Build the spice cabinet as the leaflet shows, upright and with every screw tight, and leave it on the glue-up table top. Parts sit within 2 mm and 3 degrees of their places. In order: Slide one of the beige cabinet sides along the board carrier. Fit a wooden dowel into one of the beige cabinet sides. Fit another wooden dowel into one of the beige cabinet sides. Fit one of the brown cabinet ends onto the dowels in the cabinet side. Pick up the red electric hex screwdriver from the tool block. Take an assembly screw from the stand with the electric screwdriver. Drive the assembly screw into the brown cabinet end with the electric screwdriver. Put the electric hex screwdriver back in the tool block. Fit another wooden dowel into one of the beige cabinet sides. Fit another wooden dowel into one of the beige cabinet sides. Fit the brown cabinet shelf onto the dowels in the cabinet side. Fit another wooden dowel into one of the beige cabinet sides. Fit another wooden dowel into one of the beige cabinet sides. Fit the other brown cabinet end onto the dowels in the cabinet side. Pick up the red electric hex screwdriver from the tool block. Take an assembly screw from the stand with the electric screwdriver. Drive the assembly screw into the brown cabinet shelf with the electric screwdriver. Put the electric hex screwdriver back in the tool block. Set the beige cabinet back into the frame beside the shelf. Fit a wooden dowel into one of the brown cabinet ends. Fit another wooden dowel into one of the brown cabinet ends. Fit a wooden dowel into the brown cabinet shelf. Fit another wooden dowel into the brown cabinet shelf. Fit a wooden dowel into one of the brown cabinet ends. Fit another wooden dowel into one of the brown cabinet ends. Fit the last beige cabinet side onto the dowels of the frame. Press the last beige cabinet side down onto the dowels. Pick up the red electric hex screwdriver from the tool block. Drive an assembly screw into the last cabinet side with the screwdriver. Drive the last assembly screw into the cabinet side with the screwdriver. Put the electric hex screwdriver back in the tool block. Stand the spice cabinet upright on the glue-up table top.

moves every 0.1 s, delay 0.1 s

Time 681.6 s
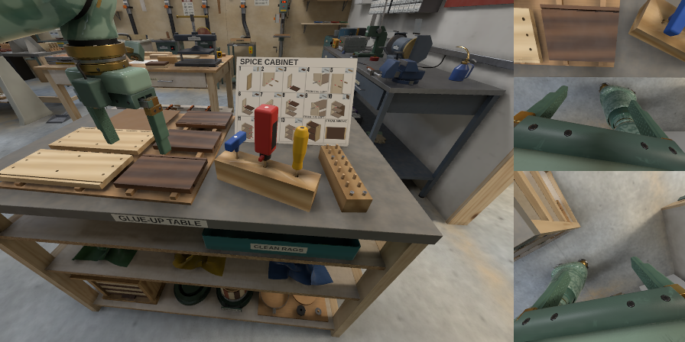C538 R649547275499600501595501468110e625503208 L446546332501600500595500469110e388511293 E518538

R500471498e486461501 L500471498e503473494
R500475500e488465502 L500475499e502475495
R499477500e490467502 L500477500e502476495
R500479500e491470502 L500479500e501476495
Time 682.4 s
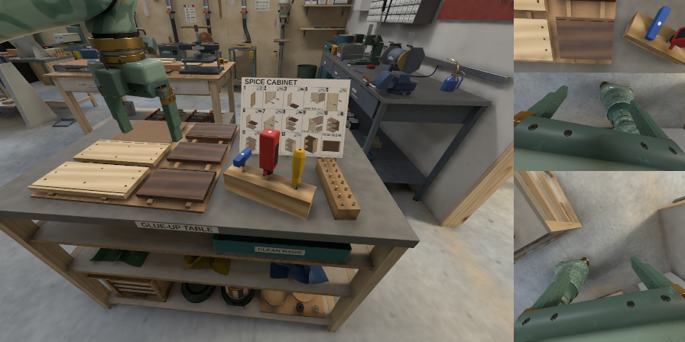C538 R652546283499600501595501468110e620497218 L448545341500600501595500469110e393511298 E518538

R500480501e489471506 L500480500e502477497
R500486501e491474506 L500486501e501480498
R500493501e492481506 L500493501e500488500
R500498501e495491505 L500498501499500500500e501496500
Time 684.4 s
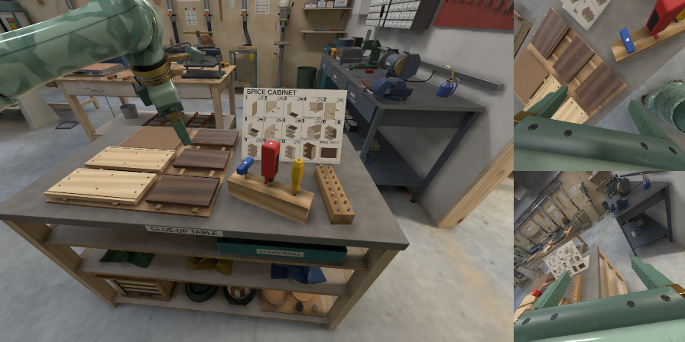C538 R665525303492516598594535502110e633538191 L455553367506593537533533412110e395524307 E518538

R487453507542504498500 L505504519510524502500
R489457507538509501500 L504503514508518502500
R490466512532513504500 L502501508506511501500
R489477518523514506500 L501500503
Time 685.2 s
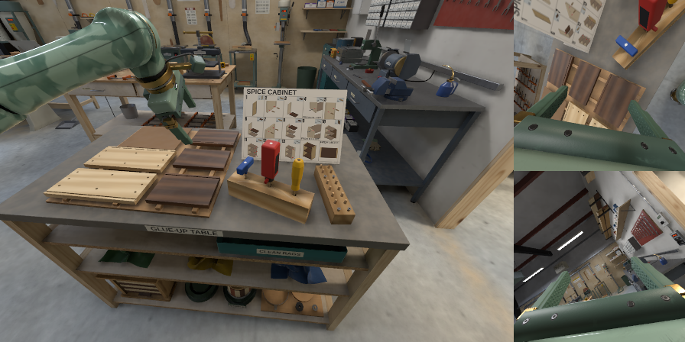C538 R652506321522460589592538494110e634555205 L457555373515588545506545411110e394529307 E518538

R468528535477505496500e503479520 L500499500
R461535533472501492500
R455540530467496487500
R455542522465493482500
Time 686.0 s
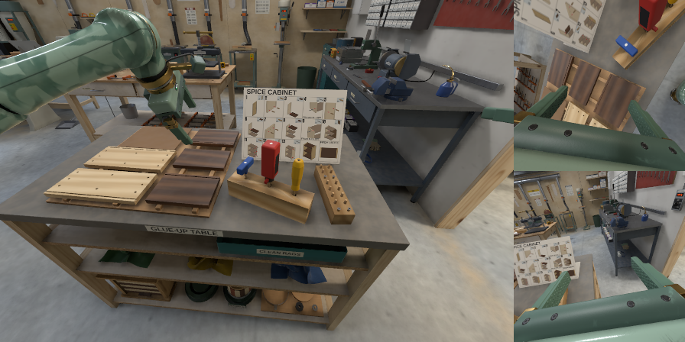C538 R620537339512536592598481495110e634541222 L457555374515588545507545411110e394529307 E518538

R486532483468483476500
R493528478469482477500
R500525473469481477500
R508520468469480478500
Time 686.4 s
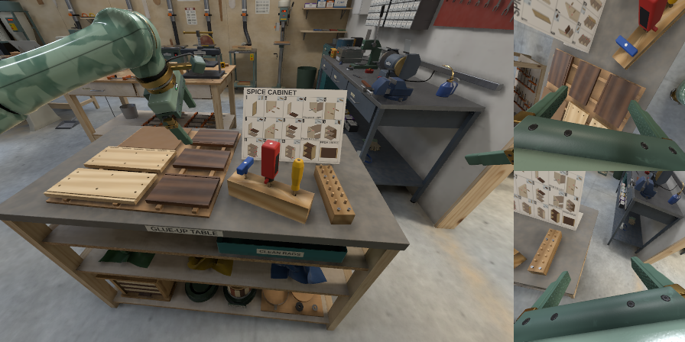C538 R617550330510570570582455534110e633536227 L457555374515588545507545411110e394529307 E518538

R514516466471481480500
R514510472477485486500
R511506480485490491500e499492501
R506502490492495495500e500494498
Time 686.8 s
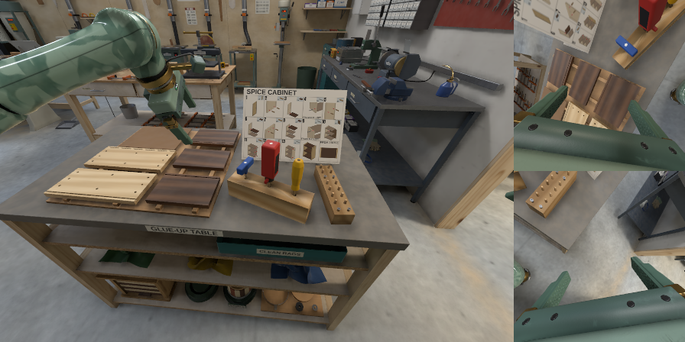C538 R622555319514588546560455566110e633532228 L457555374515588545507545411110e394529307 E518538

Le500498500
hold
hold
hold
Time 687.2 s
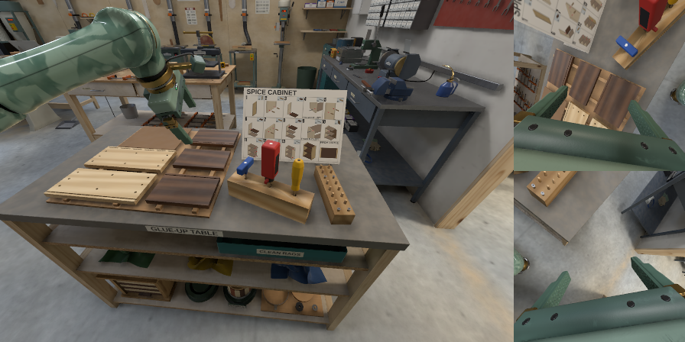C538 R623555318516589544558456568110e633531228 L457555374515588545507545411110e394528307 E518538

R500500500
hold
hold
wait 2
B501502500
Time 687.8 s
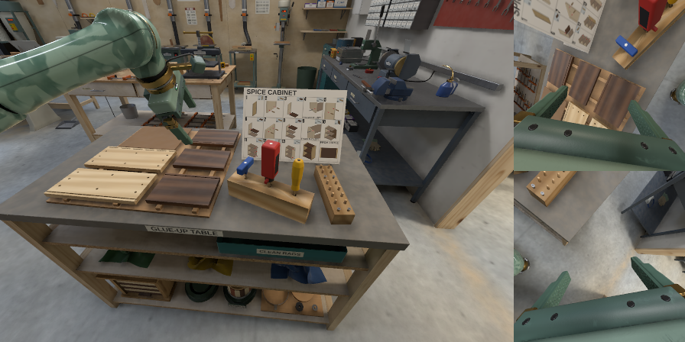C538 R623555318516588544558456568110e633531228 L457555374515588545507545411110e394528307 E518538

B503506501
B505513503
B508520505
R498499501500500500500 B511527507
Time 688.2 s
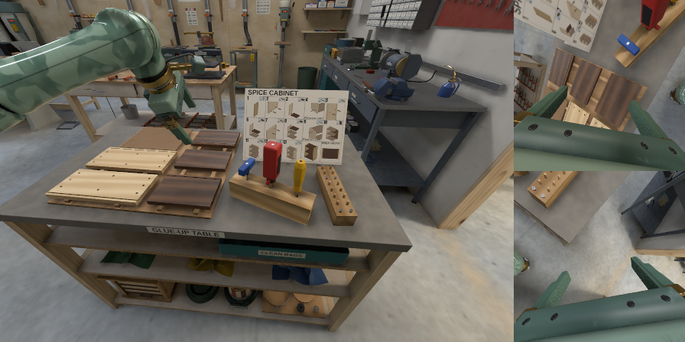C538 R623555318515588544559456568110e631531229 L457554374515588545506545411110e392528308 E518538

B514534508
B516540509
B518545511
B519550513
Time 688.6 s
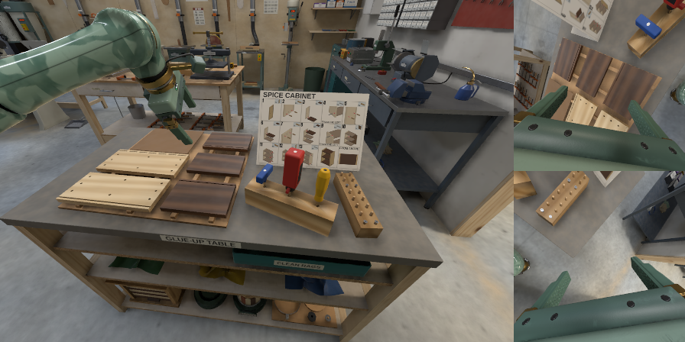C538 R623555318515588544559456568110e630531230 L457554374515588545506545411110e391528308 E518538

R498499500 B521554513
B523558514
B524561514
B525564515
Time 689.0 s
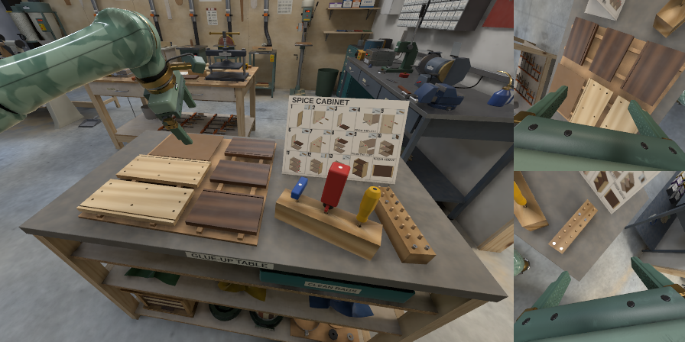C538 R623555318515588544559456568110e630531230 L457555374515588545507545411110e391528309 E518538

B526566516
B526567516
B526567516
B526565516
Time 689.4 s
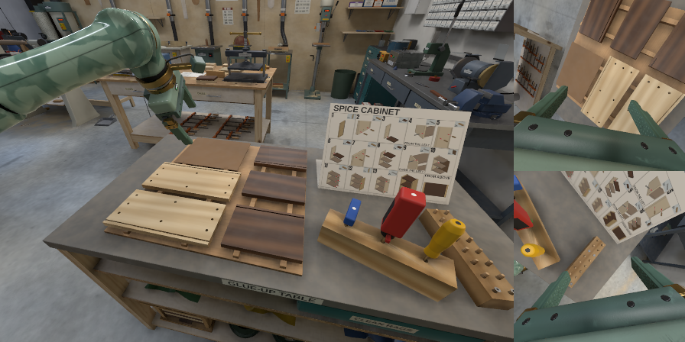C538 R623555318515588544559456568110e630531231 L457555374515588545507545411110e390528309 E518538

B525563515
B524560514
B523558514
B522555513
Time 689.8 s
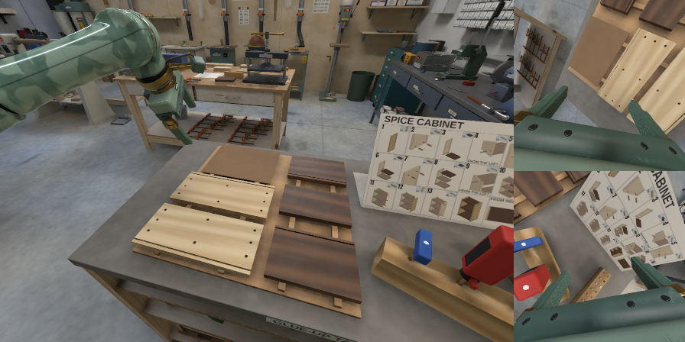C538 R623555318515588544559456568110e630531230 L457555374515588545507545411110e391528308 E518538

B520550512
B518545511
B515539510
B513533508
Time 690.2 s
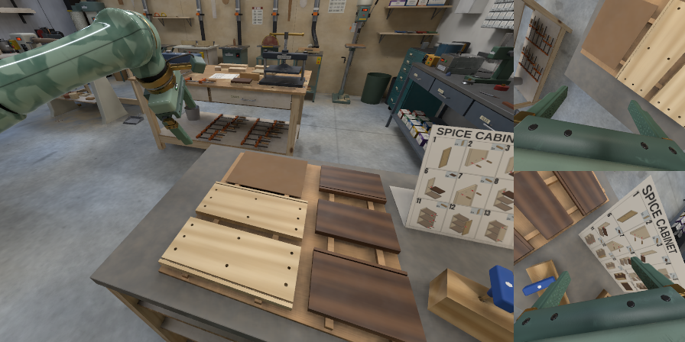C538 R623555318515589544559456568110e633531227 L457555374515588545507545411110e394528307 E518538

B510526506
B508519504
B505512503
hold
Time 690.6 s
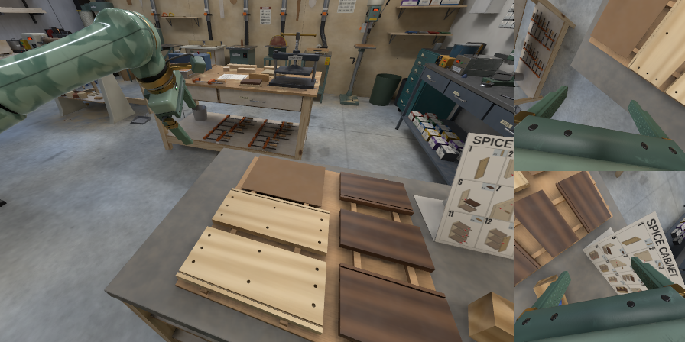C538 R623555318515588544559456568110e633531228 L457555374515588545507545411110e394528307 E518538

hold
hold
hold
hold
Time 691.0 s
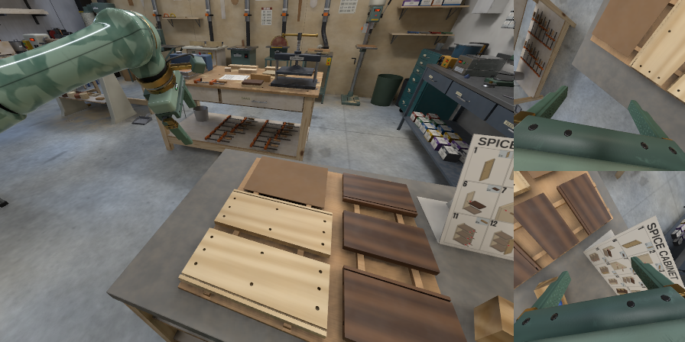C538 R623555318515588544559456568110e632531228 L457555374515588545507545411110e394528307 E518538

L507506496499501501500
L516513491497503502500
L526522486495504503500
L532529483493505504460
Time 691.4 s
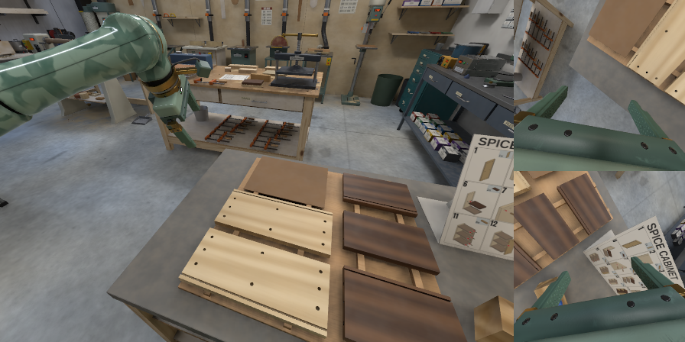C538 R623555318515588544559456568110e633531228 L461558372515589542503542409110e397529309 E518538

L535532482492506505500
L536531481493506505500
L535531481493506504500
L536531481493506504500
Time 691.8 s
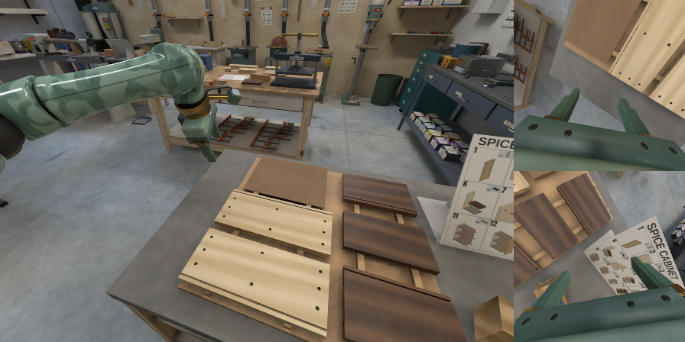C538 R623555318515588544559456568110e633531227 L476572364511594532493532406070e407531316 E518538

L535530482492506504500
L535530482492506504500
L535530481493506503500
L536531481493506503500
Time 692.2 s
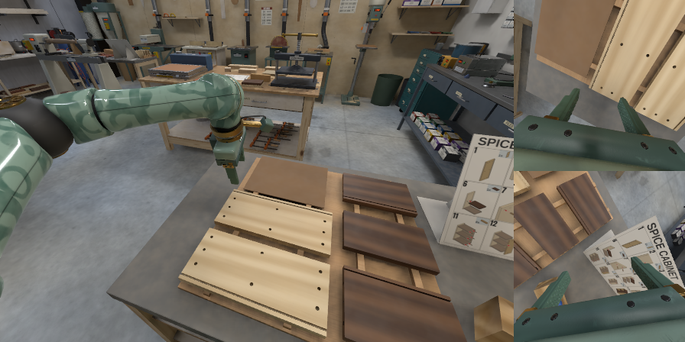C538 R623555318515588544559456568110e633531227 L492585356507598520483521404070e421534322 E518538

L536530481493506503500
L535530481492506503500
L535530481492506503500
L534529482493506503500
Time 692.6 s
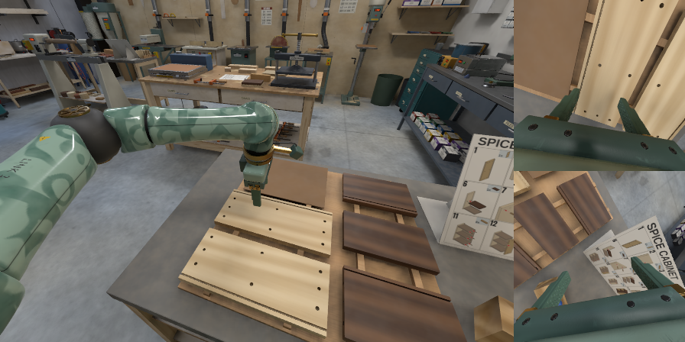C538 R623555318515588544559456568110e633531227 L507599348503600508474509404070e438540325 E518538

L529524485494505502500
L520517489496504501500
L510508494
hold
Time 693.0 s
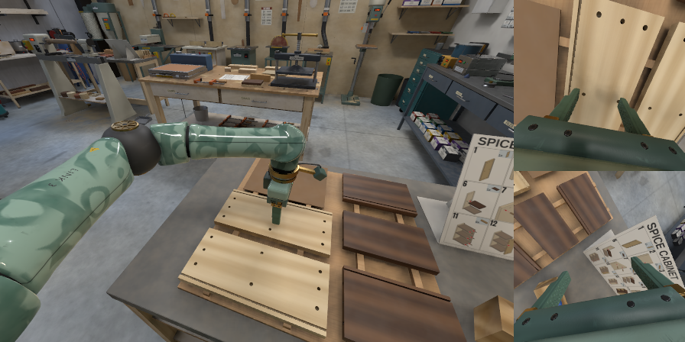C538 R623555318515588544559456568110e632531227 L518608343500600500467500406070e448545325 E518538

L500499500500500500500
hold
hold
hold
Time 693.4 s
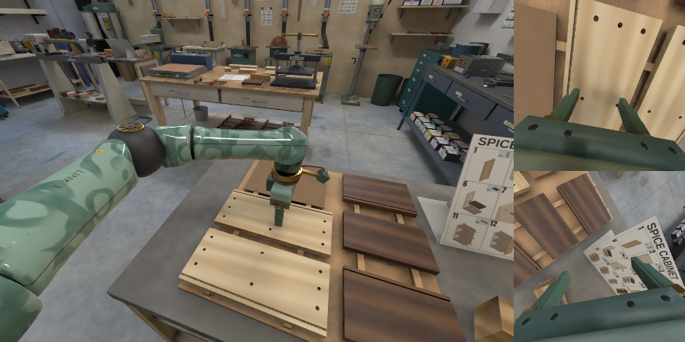C538 R623555318515588544559456568110e633531227 L518608343500600500467500406070e449545325 E518538

hold
hold
L499499499
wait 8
R500499499
hold
R499499499
R499499499
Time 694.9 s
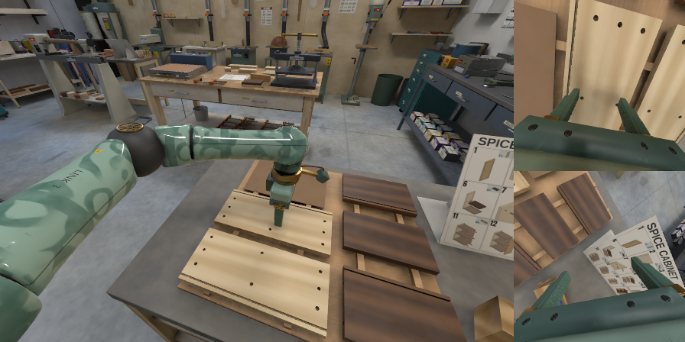C538 R623555318515588544559456568110e633531227 L518608343500600500467500406070e448545325 E518538

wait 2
L500502500
L500504500
L501505500
L501505501
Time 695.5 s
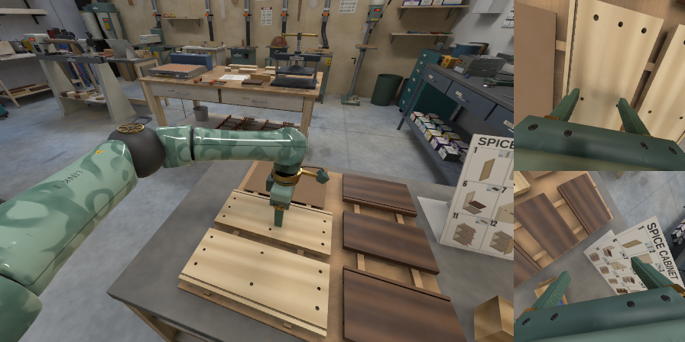C538 R623555318515588544559456568110e633531227 L518609343500600500467500406070e449546325 E518538

L500506501
L500505500
L500505500
L500505500
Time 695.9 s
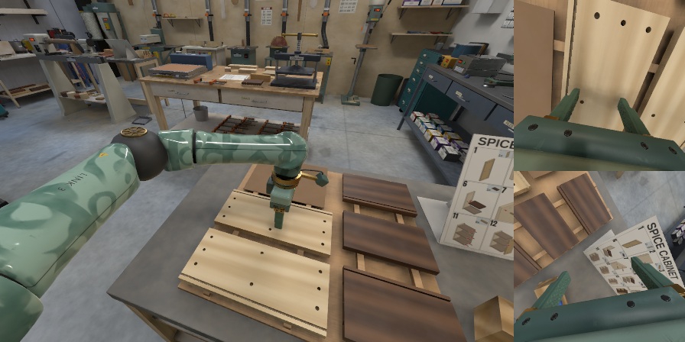C538 R623555318515588544559456568110e633531227 L518612343500600500467500406070e449547325 E518538

L500506500
L500506499
L500505499
L500506499
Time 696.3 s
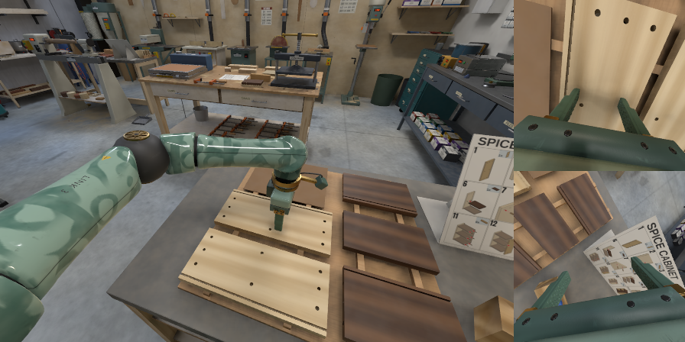C538 R623555318515588544559456568110e633531227 L518614343500600500467500406070e449549325 E518538

L500500500
hold
hold
hold
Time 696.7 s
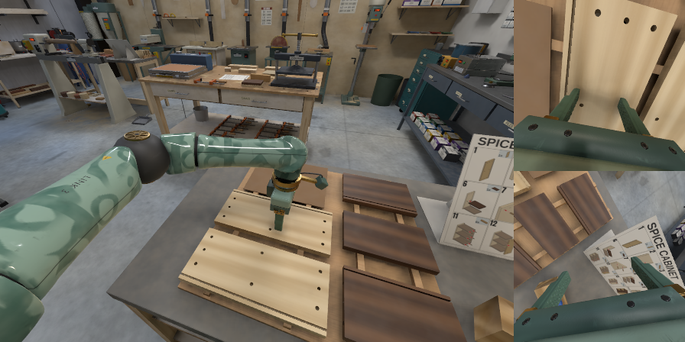C538 R623555318515588544559456568110e633531227 L518614343500600500467500406070e449549324 E518538

hold
hold
L496501500
L492502501
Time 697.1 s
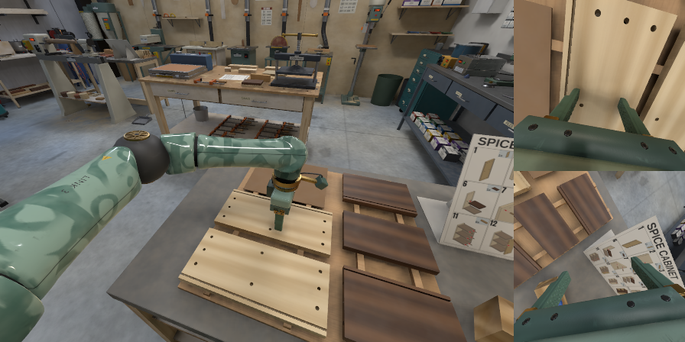C538 R623555318515588544559456568110e633531227 L518614343500600500467500406070e449549325 E518538

L487503503
L484503505
L482503506
L482503506
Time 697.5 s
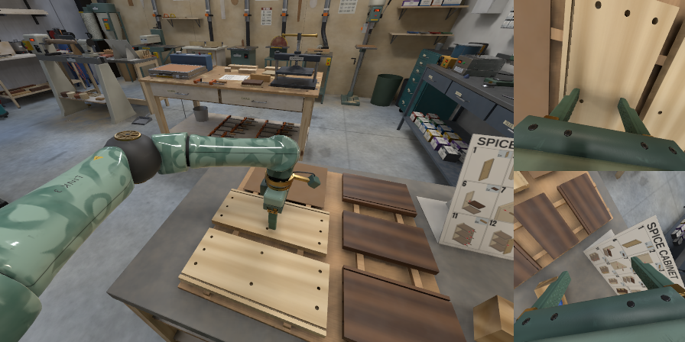C538 R623555318515588544559456568110e633531227 L512614345500600500467500406070e444549325 E518538

L483502506
L484502505
L486502504500499500500
L490502503
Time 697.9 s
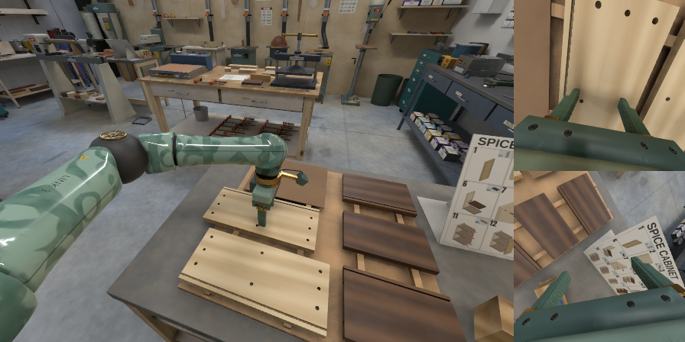C538 R623555318515588544559456568110e633531227 L506614347500600500467500406070e438549325 E518538

L494502502
hold
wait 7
R499499501
hold
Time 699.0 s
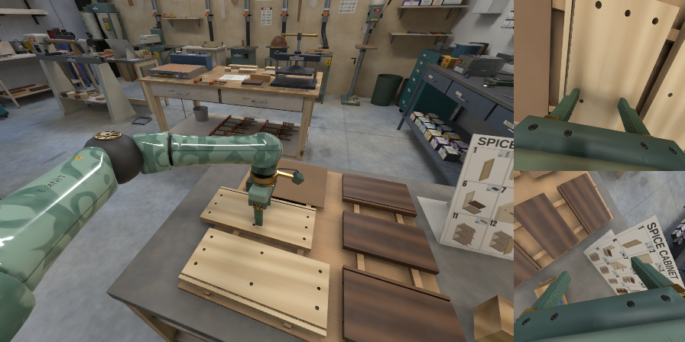C538 R623555318515588544559456568110e633531227 L505614348500600500468500405070e437549325 E518538

hold
hold
L498495500
L496487501501499500500
L490475505504496499500
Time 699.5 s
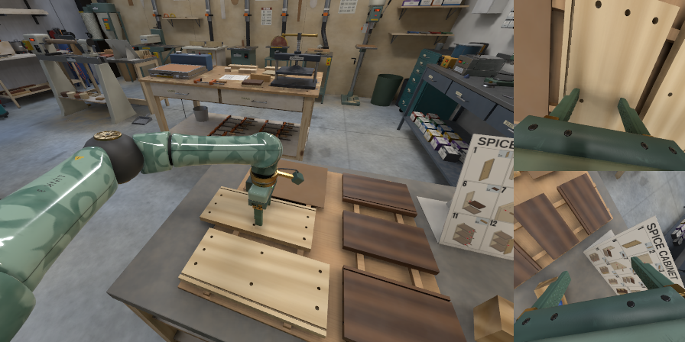C538 R622555318515588544559456568110e632531228 L505613347500600500468500405070e436547325 E518538

L481469510507491497500
L470469516511486495500
R499500499 L461472521514483493500
L457474522514481492500
